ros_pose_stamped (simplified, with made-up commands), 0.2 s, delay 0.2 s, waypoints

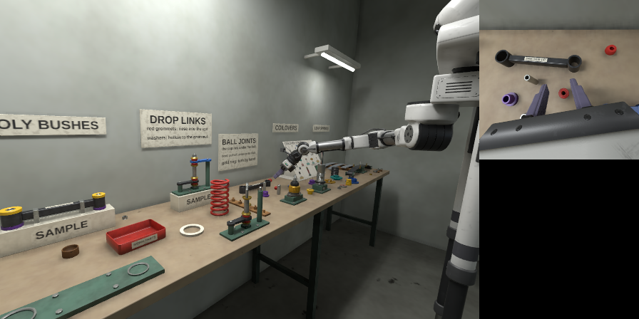R 905 -129 825, 61 18 -77, 28 -96 0, 42. Base. Camera 192 983 1119, 67 -73 -15, -74 -68 2
pose: {position: {x: 0.9045, y: -0.1289, z: 0.8255}, orientation: {x: -0.931, y: -0.131, z: -0.337, w: 0.050}}
gripper: {position: 0.0422}
base: {forward: 0.0000, left: 0.0000, turn_left: 0.000}

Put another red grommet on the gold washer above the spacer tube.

pose: {position: {x: 0.9045, y: -0.1289, z: 0.8175}, orientation: {x: -0.930, y: -0.135, z: -0.337, w: 0.051}}
base: {forward: -0.0001, left: -0.0005, turn_left: 0.000}
